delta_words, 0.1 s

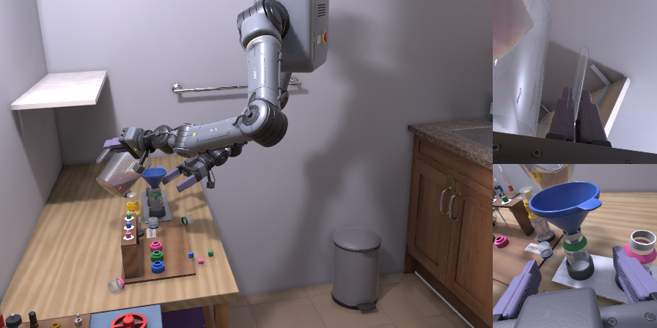R -279 610 1658, -73 31 -61, -64 0 77, 94. L -434 420 1493, -91 18 38, -36 -79 -50, 9. Base. Camera 717, -1 31 95, 100 3 0

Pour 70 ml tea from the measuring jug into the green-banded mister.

R right 0 open 1 L up 1 tipaway 0 close 9 B500500500
